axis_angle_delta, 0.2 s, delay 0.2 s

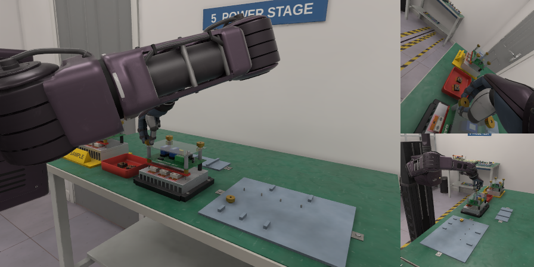R 442 47 125, 0 -1 -100, 23 97 -1, 14, tips 13 26 104, 20 52 105, 5 53 105, -9 33 52, -17 33 47. Base. Camera -59 -476 324, 80 55 -24, 57 -82 2

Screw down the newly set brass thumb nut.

position: -0.1 0.0 0.1; rotation: 0.00 0.00 -1.00 39.0; gripper: 0.1; thumb: 0.2 1.8 -0.6; index: -0.1 -1.0 -0.3; middle: 0.0 -1.0 -0.4; ring: 0.0 0.0 -0.2; little: 0.0 0.1 -0.3
base: 0.0 0.0 0.0
